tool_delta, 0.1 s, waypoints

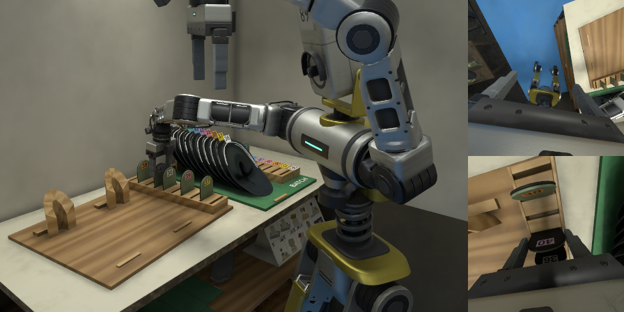R -267 528 1417, -9 99 5, 54 0 84, 71. L -44 96 736, 0 100 0, -36 0 93, 110. Base. Camera 628, 0 31 95, 100 -1 0

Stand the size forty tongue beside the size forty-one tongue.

R501500492500500500490 L501500500 B500500500
